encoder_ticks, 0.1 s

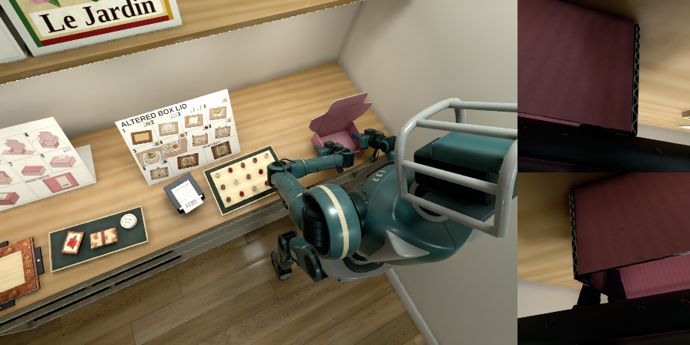R joints -8 11 -2 113 11 -61 0, 461 -242 46, 68 8 -73, -11 99 1, 10. L joints 46 5 -93 88 3 -88 98, 443 -44 33, 68 8 -73, -12 99 0, 9. Torso joints 474. Base. Camera -33 469 1063, 36 -18 -91, -25 -96 9
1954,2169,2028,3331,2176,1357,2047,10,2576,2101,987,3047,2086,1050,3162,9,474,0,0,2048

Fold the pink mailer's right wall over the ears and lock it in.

1967,2164,2024,3293,2172,1352,2049,8,2569,2095,964,3028,2044,1052,3185,0,473,0,0,2048
